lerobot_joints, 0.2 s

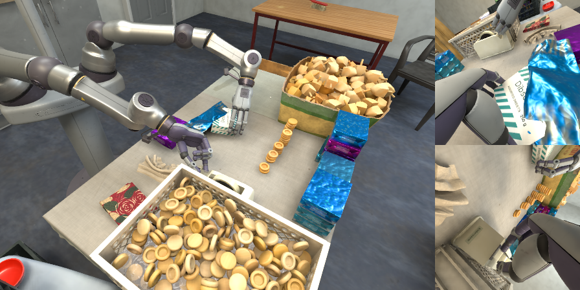R joints -28 87 44 -106 8 -1, 783 200 102, 91 -17 -39, 4 95 -32, 2, tips 17 33 137, 24 68 139, 6 36 98, -11 31 89. L joints 41 67 34 -153 -72 89, 602 489 29, -8 -15 -99, -75 67 -4, 106, tips 16 19 132, 30 -125 132, 6 -122 134, -18 -118 133. Camera 1157 -66 657, -54 46 -70, 62 78 4
{"right_j1.pos": -27.6, "right_j2.pos": 87.0, "right_j3.pos": 44.0, "right_j4.pos": -106.0, "right_j5.pos": 8.0, "right_j6.pos": -1.4, "right_grip.pos": 2, "right_thumb_x.pos": 17.0, "right_thumb_y.pos": 33.2, "right_thumb_z.pos": 136.9, "right_index_x.pos": 23.9, "right_index_y.pos": 67.7, "right_index_z.pos": 138.5, "right_middle_x.pos": 5.5, "right_middle_y.pos": 36.3, "right_middle_z.pos": 98.1, "right_ring_x.pos": -10.9, "right_ring_y.pos": 30.9, "right_ring_z.pos": 88.7, "left_j1.pos": 41.1, "left_j2.pos": 66.7, "left_j3.pos": 34.3, "left_j4.pos": -153.4, "left_j5.pos": -72.1, "left_j6.pos": 89.1, "left_grip.pos": 100, "left_thumb_x.pos": 16.5, "left_thumb_y.pos": 19.0, "left_thumb_z.pos": 131.7, "left_index_x.pos": 29.5, "left_index_y.pos": -124.8, "left_index_z.pos": 131.6, "left_middle_x.pos": 5.5, "left_middle_y.pos": -121.5, "left_middle_z.pos": 134.0, "left_ring_x.pos": -17.8, "left_ring_y.pos": -118.2, "left_ring_z.pos": 133.2}

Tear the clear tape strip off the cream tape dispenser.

{"right_j1.pos": -28.0, "right_j2.pos": 87.7, "right_j3.pos": 42.9, "right_j4.pos": -102.1, "right_j5.pos": 8.2, "right_j6.pos": -5.1, "right_grip.pos": 0, "right_thumb_x.pos": 15.9, "right_thumb_y.pos": 37.0, "right_thumb_z.pos": 137.0, "right_index_x.pos": 22.9, "right_index_y.pos": 61.7, "right_index_z.pos": 138.5, "right_middle_x.pos": 5.5, "right_middle_y.pos": 36.2, "right_middle_z.pos": 98.8, "right_ring_x.pos": -10.9, "right_ring_y.pos": 30.6, "right_ring_z.pos": 89.0, "left_j1.pos": 41.1, "left_j2.pos": 66.8, "left_j3.pos": 34.2, "left_j4.pos": -153.6, "left_j5.pos": -72.0, "left_j6.pos": 89.3, "left_grip.pos": 100, "left_thumb_x.pos": 15.8, "left_thumb_y.pos": 13.2, "left_thumb_z.pos": 133.2, "left_index_x.pos": 29.5, "left_index_y.pos": -111.7, "left_index_z.pos": 136.3, "left_middle_x.pos": 5.5, "left_middle_y.pos": -118.2, "left_middle_z.pos": 134.0, "left_ring_x.pos": -18.1, "left_ring_y.pos": -118.1, "left_ring_z.pos": 133.2}
